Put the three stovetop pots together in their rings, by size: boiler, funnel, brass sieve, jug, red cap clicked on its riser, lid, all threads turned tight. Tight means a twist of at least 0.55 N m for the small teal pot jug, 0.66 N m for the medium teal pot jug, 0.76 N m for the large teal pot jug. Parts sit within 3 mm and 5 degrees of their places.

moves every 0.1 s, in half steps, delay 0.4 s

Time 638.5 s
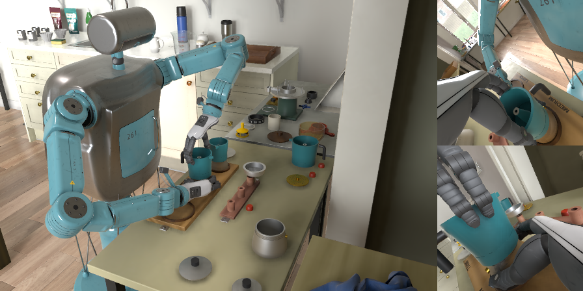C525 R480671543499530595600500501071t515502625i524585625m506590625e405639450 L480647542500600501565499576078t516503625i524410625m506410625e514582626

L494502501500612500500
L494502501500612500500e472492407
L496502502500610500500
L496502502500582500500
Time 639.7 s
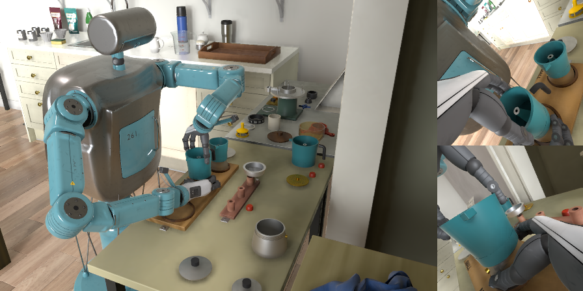C525 R480671543499530595600500501071t515502625i525585625m507590625e405639450 L479647544499600500559500419078t516503625i524410626m506410625e508597588

L500460500499488498500t499503499i500491500m500490500
L499478498501464497500t499504499m500490500
L501496497502436499500t499503499i499493500
L501500497500412500500t499500500e523502553
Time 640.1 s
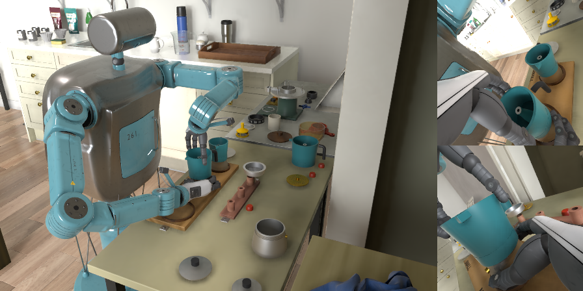C525 R480671543499530595600500501071t515502625i524585625m507590625e405639450 L478646544499600500543501410084t517508624i524408626m506409626e507596585

L501500497500398500500t499498501
Rt502541494 L500500496500394500500e527498580
L502502495500392500500
L505500496500392500500e519492597
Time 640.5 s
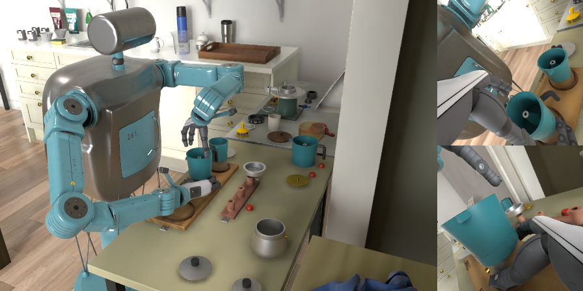C525 R480671543499530595600500501071t515502625i524585625m506590625e405639450 L478640543500600500564500423096t516511623i524398626m506399626e508594589

L504498498500394500500
L504500498500394500500e505476595
L504500498498394501500
L504500500498398501500e490452569
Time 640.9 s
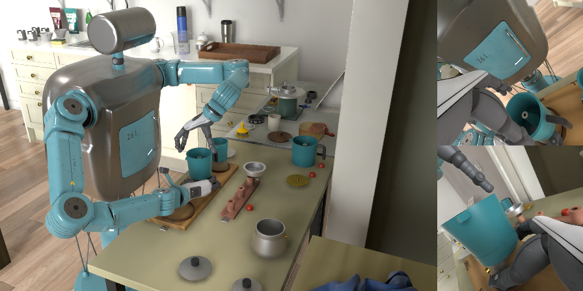C525 R480671543499530595600500501071t515502625i524585625m506590625e405639450 L479641542500600500599500489095t515509624i523399626m506398626e514594605

L503500501500406500500
L502498499501414502500
L500498500499420503500
L501502502500422500500e498492505
